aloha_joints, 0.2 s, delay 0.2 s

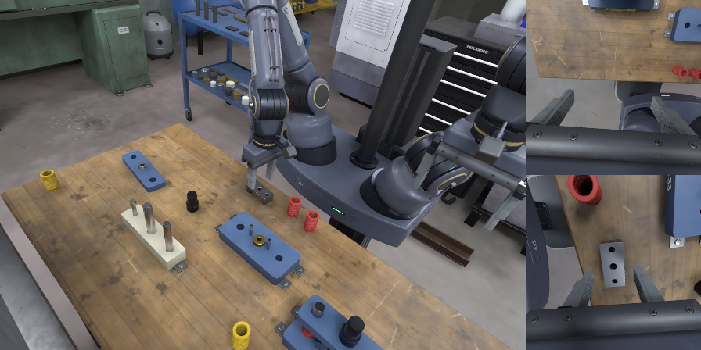R joints 2 21 27 132 -41 45 -31, 306 -124 59, 1 0 -100, 100 -2 1, 56. L joints -22 -14 -12 105 -23 92 10, 293 288 291, 0 0 -100, 0 -100 0, 110. Torso joints 535. Base. Camera 806 318 636, -58 -50 -64, -71 70 9
[-0.377, -0.240, -0.209, 1.836, -0.394, 1.604, 0.174, 1.00, 0.028, 0.374, 0.470, 2.303, -0.720, 0.788, -0.537, 0.51, 0.535, 0.000, 0.000, 0.000]

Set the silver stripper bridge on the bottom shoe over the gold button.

[-0.377, -0.240, -0.209, 1.833, -0.394, 1.606, 0.174, 1.00, 0.028, 0.456, 0.445, 2.319, -0.835, 0.728, -0.438, 0.51, 0.534, 0.000, 0.000, 0.000]
